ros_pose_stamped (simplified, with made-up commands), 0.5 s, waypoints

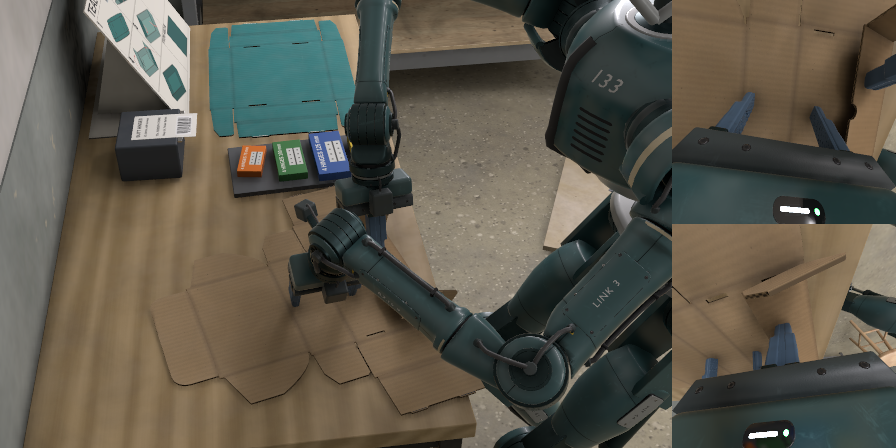R 404 -25 31, -3 24 -97, -99 -17 -1, 0. L 499 50 18, 6 -44 -90, -99 -13 0, 78. Base. Camera 586 1024 970, -8 -76 -64, -99 12 -2
right_pose: {position: {x: 0.4043, y: -0.0252, z: 0.0311}, orientation: {x: -0.760, y: 0.639, z: 0.089, w: 0.080}}
right_gripper: {position: 0.0000}
left_pose: {position: {x: 0.4993, y: 0.0501, z: 0.0179}, orientation: {x: 0.733, y: -0.641, z: 0.172, w: 0.148}}
left_gripper: {position: 0.0782}
base: {forward: 0.0000, left: 0.0000, turn_left: 0.000}

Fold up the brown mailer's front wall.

right_pose: {position: {x: 0.3759, y: -0.0459, z: 0.0587}, orientation: {x: -0.785, y: 0.608, z: 0.090, w: 0.079}}
left_pose: {position: {x: 0.4976, y: 0.0492, z: 0.0091}, orientation: {x: 0.733, y: -0.643, z: 0.167, w: 0.148}}
left_gripper: {position: 0.0799}
